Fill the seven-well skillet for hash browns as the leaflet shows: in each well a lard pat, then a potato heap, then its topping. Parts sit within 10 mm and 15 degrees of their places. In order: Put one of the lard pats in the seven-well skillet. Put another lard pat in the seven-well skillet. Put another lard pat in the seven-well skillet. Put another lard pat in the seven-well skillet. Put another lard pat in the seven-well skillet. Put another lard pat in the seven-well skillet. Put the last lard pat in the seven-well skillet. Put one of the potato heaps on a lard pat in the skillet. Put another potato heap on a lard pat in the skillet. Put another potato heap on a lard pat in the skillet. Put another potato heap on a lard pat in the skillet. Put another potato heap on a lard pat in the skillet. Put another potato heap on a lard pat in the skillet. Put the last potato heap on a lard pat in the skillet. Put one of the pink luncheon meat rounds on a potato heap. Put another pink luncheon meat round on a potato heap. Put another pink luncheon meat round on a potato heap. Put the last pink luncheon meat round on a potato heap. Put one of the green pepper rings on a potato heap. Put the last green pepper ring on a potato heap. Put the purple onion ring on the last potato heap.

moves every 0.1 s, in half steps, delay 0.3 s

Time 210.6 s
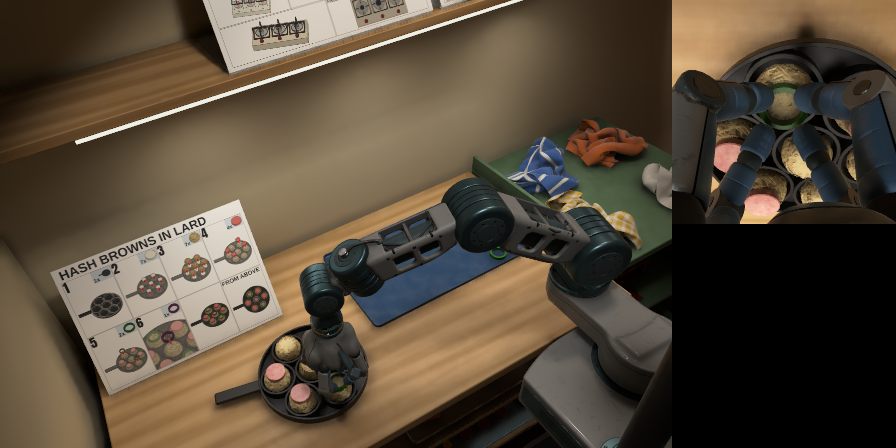C541 R475737401500600500404500529030t500475658i525500658m500524658r476500658e541647415

R503474500
R513460511
R528454525
R551460547
R570472566
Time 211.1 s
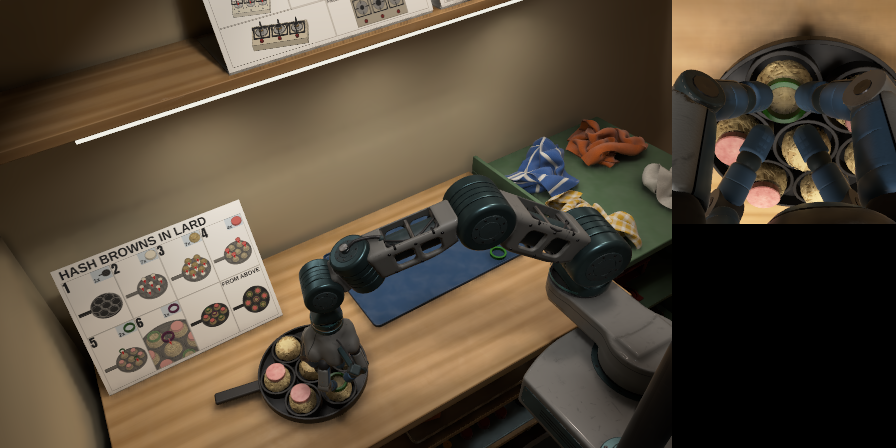C541 R475733401500600500404500529030t500475658i525500658m500525657r475500658e542646415

R581484575e576470544
R583492578
R583498578
R582500576
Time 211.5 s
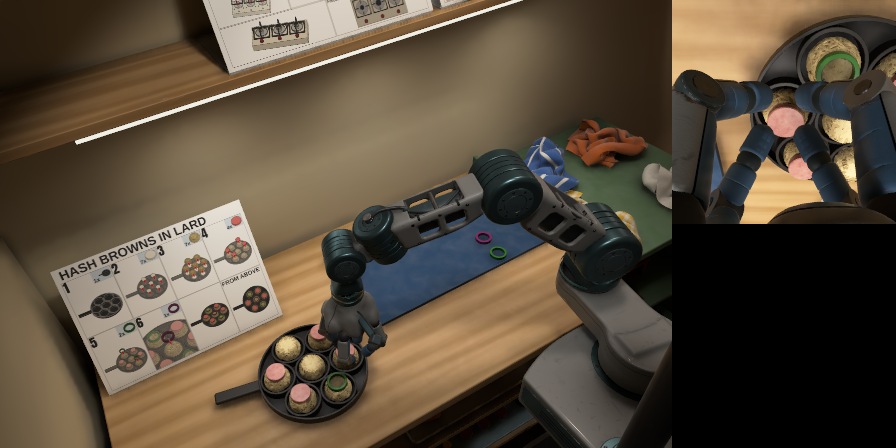C541 R487726412499600500404499529030t500475658i525500658m500525657r475500658e553638421

R582500576
R582498576
R582500576
R582500576
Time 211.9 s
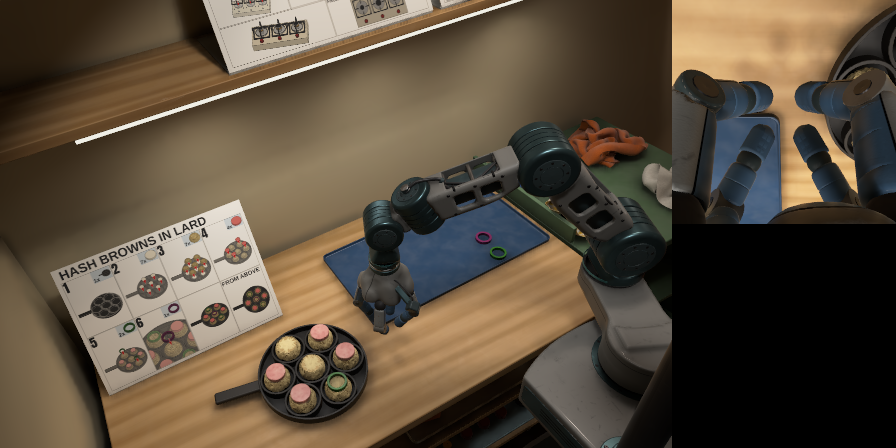C541 R505725429499600500404499529030t500475658i525500658m500525657r475500658e570632430

R581500577
R582500579
R581500577e562494517
R582498576
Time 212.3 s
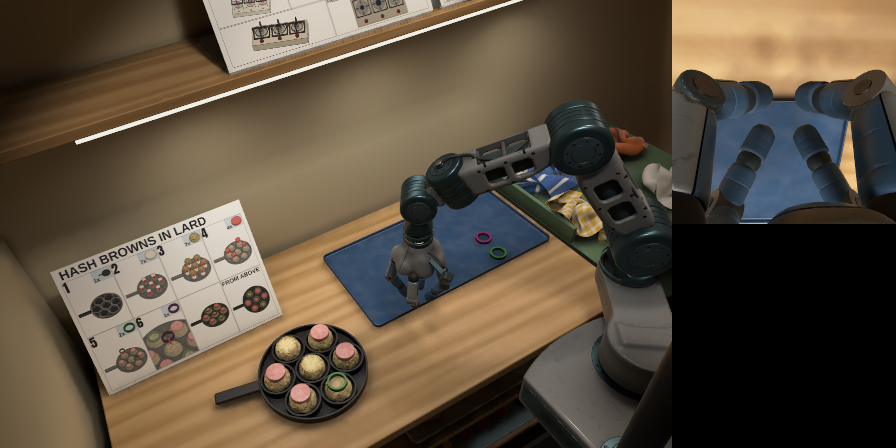C541 R523725446499600500404499529030t500475658i525500658m500525657r475500658e585627436

R582498576
R581500577
R582502579
R582500579
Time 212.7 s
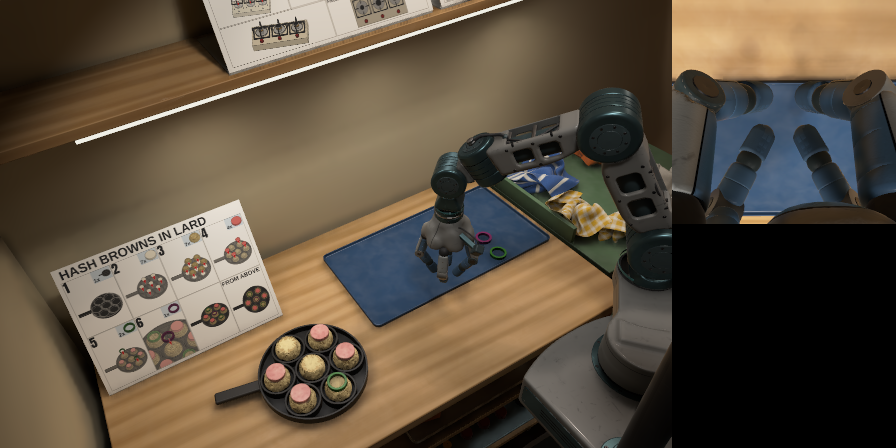C541 R541725462500600500404500529030t500475658i525500658m500525657r475500658e598625440

R581500577
R577502575
R567506565
R555512552
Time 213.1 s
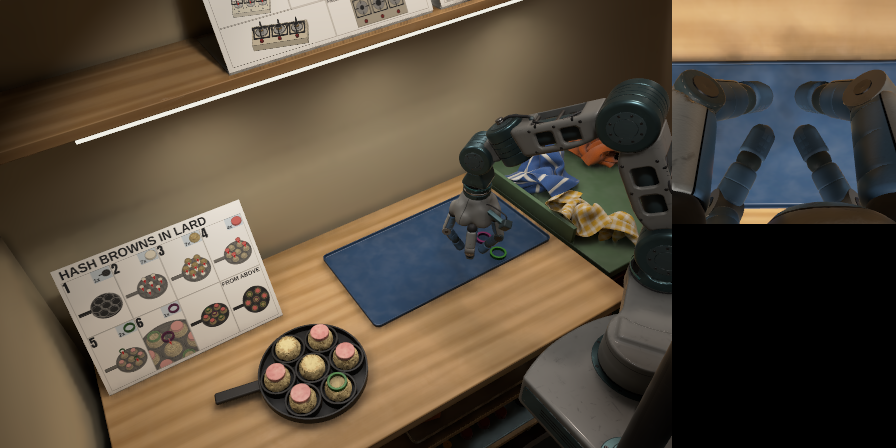C541 R558725479500600500404500529030t500475658i525500658m500525657r475500658e608623444

R536514536
R522512524
R510508510
hold
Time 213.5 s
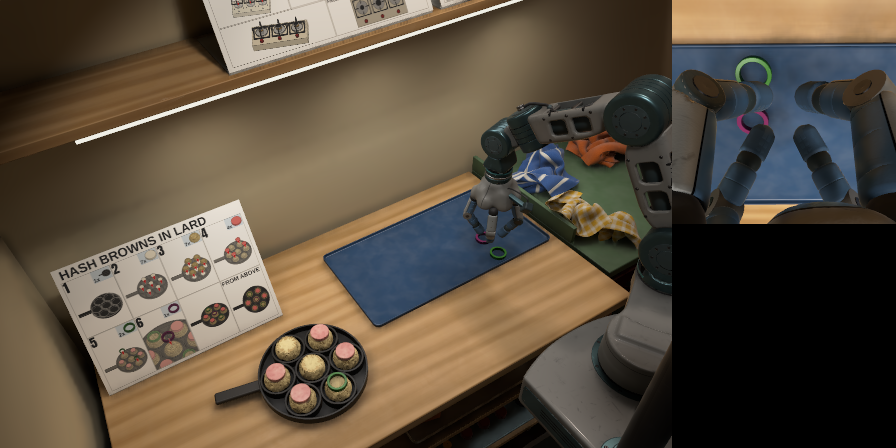C541 R572727492500600500404500529030t500475658i525500658m500525657r475500658e615624448

R500500500
hold
R501502502
R511516502
R521536505
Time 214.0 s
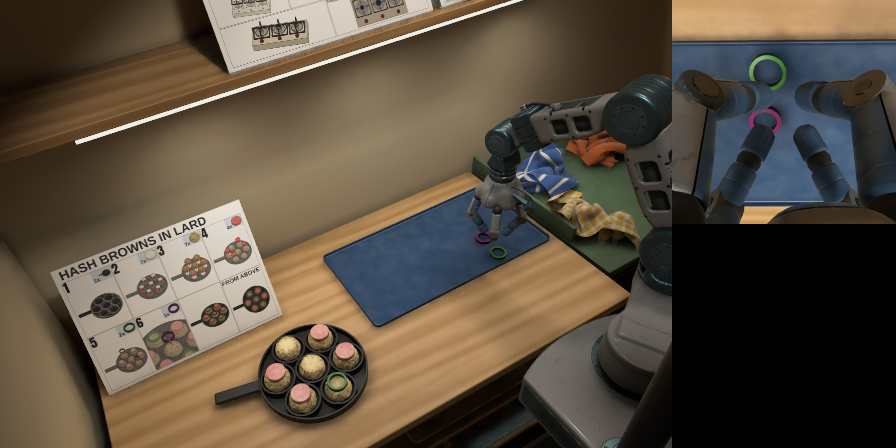C541 R574728494500600500404500529030t500475658i525500658m500525657r475500658e615625449

R522554506e498524518
R516564505
R508558501
R503546500
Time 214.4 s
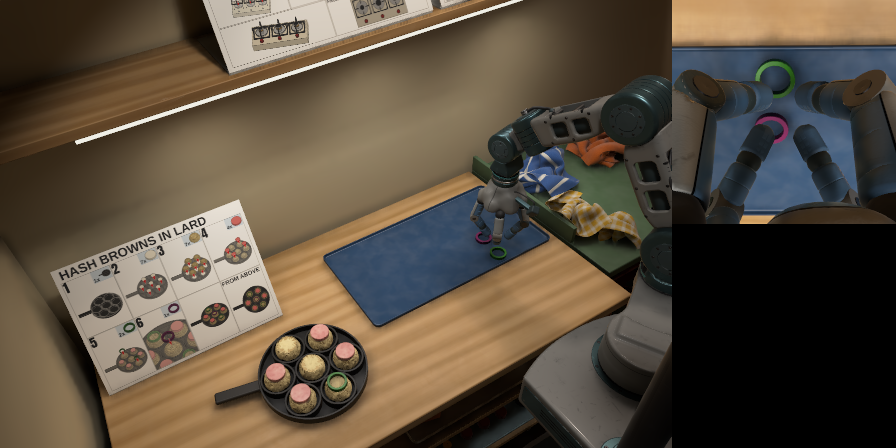C541 R576734495500600500404500529030t500475658i525500658m500525657r475500658e615625451

R500530500
R502516499
R500506500
hold
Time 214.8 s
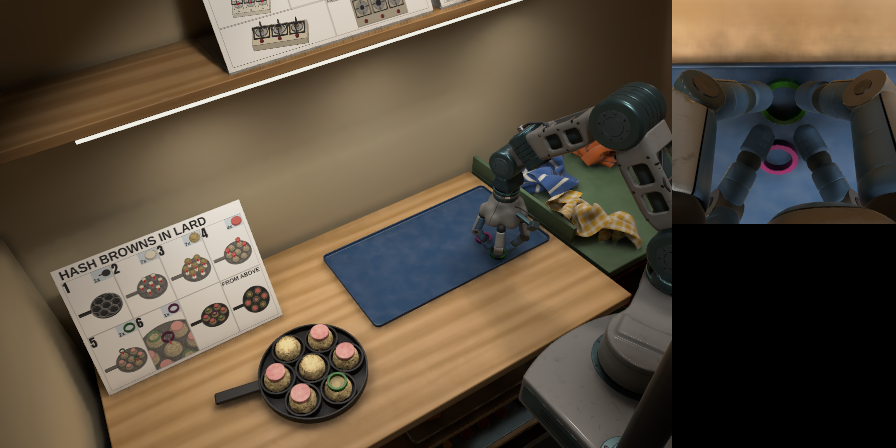C541 R578745496500600500404500529030t500475658i525500658m500525657r475500658e613631455

R500500500
Rt500506500i494500500m500495500r506500500
hold
Rt500506500i494500500m500495500r506500500
Rt500506500i494500500m500495500r506500500
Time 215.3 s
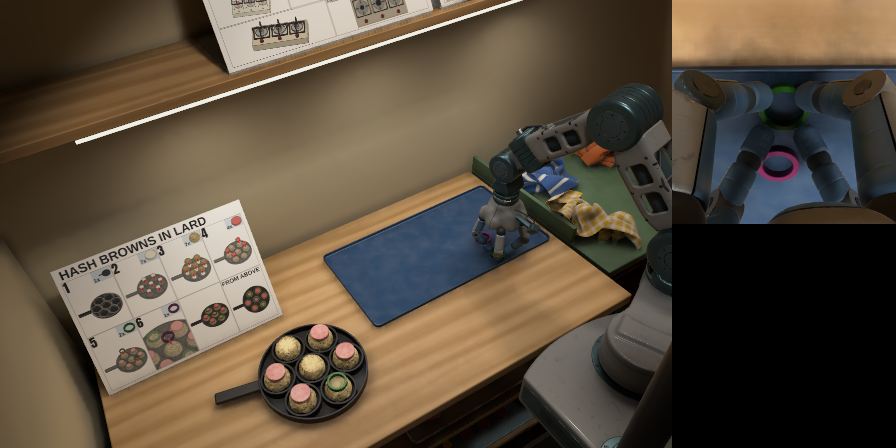C541 R578746496500600500404500529030t500475658i525500658m500524657r475500658e612632456

Rt500502499i497500499m500498499r503500499
Rt500505497i492500496m500493497r508500496
Rt500506496i491500495m500492496r509500495
Rm500492496
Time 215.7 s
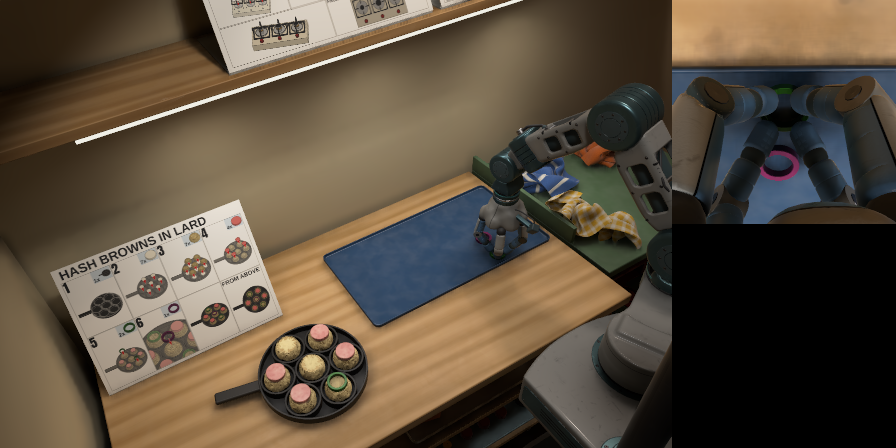C541 R578746496500600500404500529021t500481659i520500659m500521658r480500659e612631456

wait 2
R500492500
R499480498
R496460498
R489444495
R468434483
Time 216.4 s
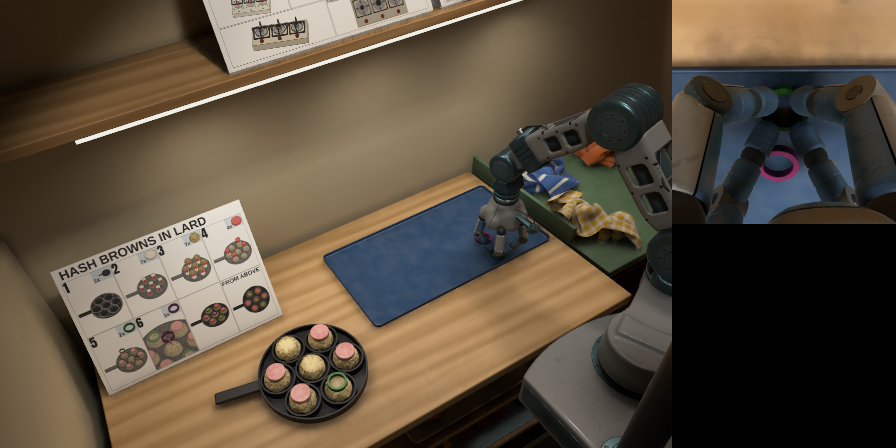C541 R578746496500600500404500529021t500481658i520500658m500520658r481500658e613631456

R445432471
R422446460
R410466454
R406484452
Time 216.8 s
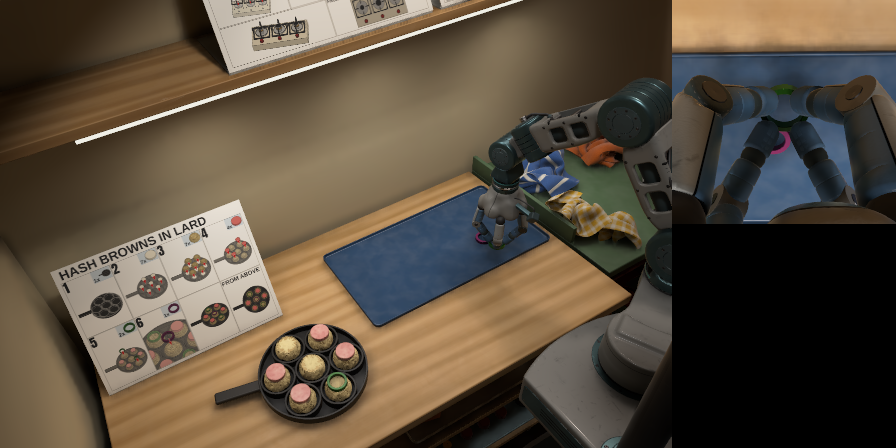C541 R575735494500600500404500529021t500481658i520500658m500520658r481500658e614627451

R405494450
R402498450e444516494
R402500450
R405500450
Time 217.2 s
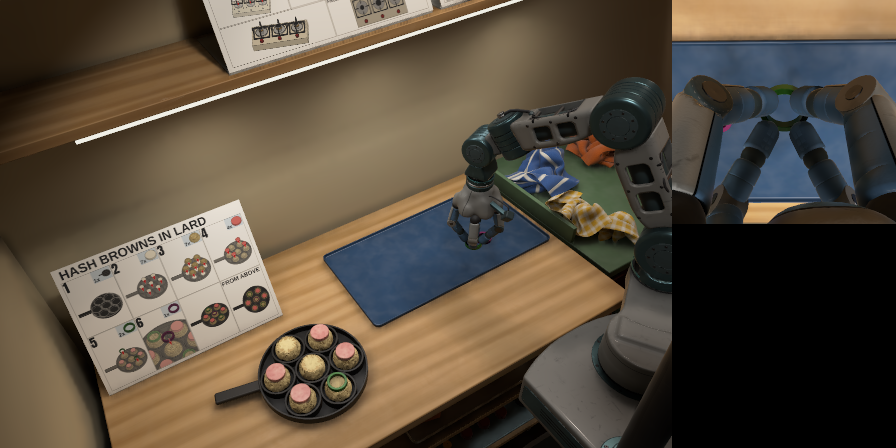C541 R557726485500600500404500529021t500481658i520500658m500520658r481500658e607625447

R405500450
R405502450
R402500450
R403500451
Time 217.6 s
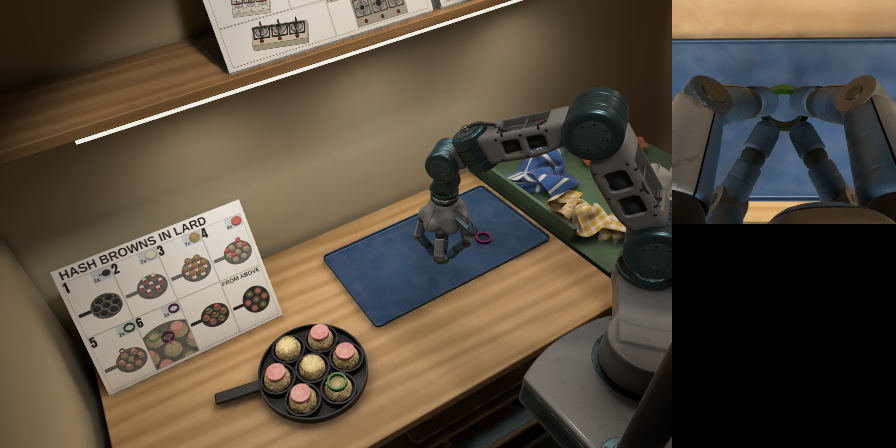C541 R536726474500600500404500529021t500481658i520500658m500520658r481500658e594628446

R405500450
R405500450
R404500449
R404500449e426536479
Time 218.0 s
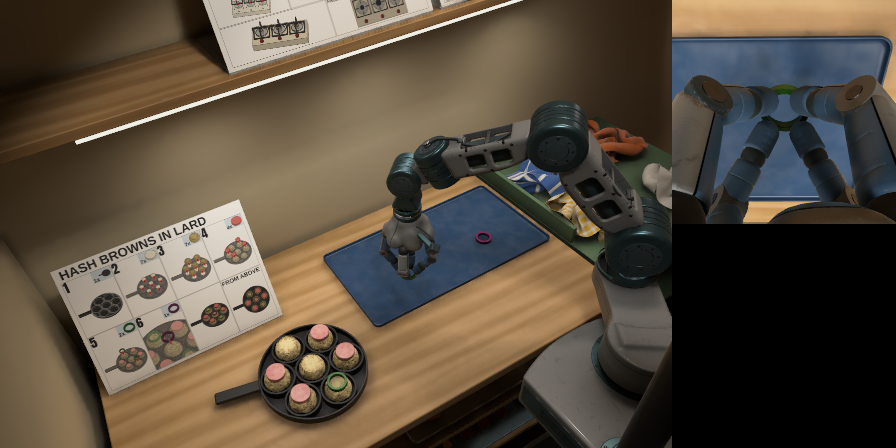C541 R515726463501600500404500529021t500481658i520500658m500520658r481500658e578632444

R405500450
R406500452
R404502449
R404502449
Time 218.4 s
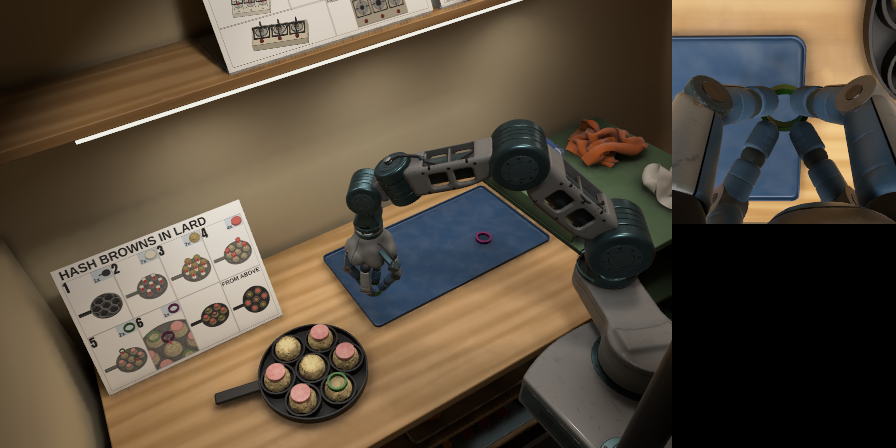C541 R494726452501600500404501529020t500481658i520500658m500520658r481500658e561638440

R405500450
R403500451
R405502450
R418506455
